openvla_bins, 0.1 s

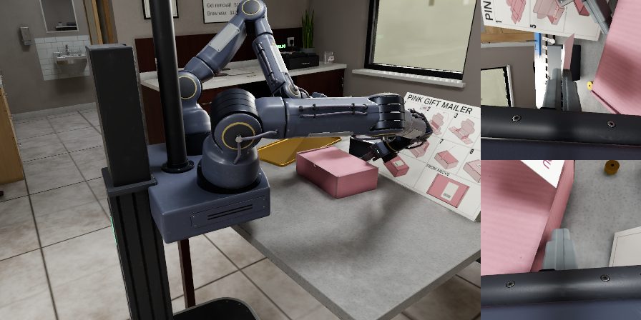R 417 2 1250, -47 43 77, 74 -28 61, 0. L 317 -128 1210, 81 28 51, -39 91 12, 0. Base. Camera 545, -4 -93 -37

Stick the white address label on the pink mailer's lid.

128 128 128 128 128 128 0 125 138 118 133 134 121 0 128 128 128
